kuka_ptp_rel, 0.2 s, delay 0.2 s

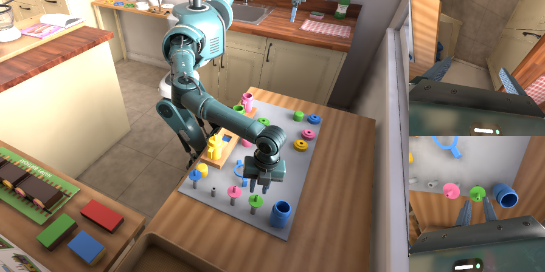R joints 94 70 -98 51 -86 88 -119, 452 -626 143, -1 1 -100, 98 19 -1, 27. L joints -22 126 27 89 123 -92 15, 431 416 340, 0 0 -100, 0 100 0, 110. Torso joints 364. Base. Camera 441 -1120 791, -23 70 -68, 95 32 0

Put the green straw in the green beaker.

R: PTP_REL {A1 -0.05, A2 0.06, A3 -0.03, A4 0.05, A5 -0.09, A6 -0.26, A7 -0.05}
L: PTP_REL {A1 0.04, A2 -0.01, A3 0.00, A4 0.07, A5 -0.01, A6 0.01, A7 0.05}
